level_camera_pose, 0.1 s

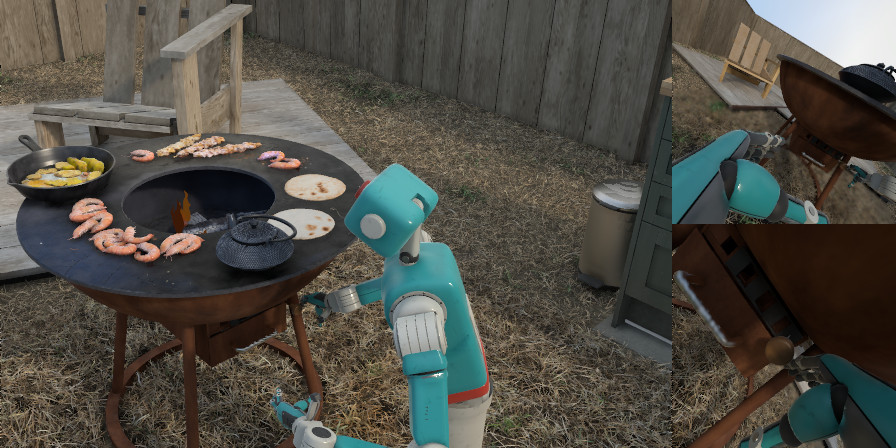R -51 1160 1619, -25 94 24, -68 -35 64, 63, tips 10 -8 81, 14 70 82, 3 70 82, -9 71 80, -19 69 68. L -63 1002 1130, 24 13 96, 97 -9 -23, 63, tips 10 8 81, 14 -69 82, 3 -70 83, -8 -70 80, -19 -69 68. Camera 1580, 1 48 88, 100 -1 0
R487790655475594524432465564063t500500500i500500500m500500500r500500500l500500500 L484750533524513596597491477063t500500500i500500500m500500500r500500500l500500500

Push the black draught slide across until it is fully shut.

R483790652475594524432465564063i500500499r500501500l500499500
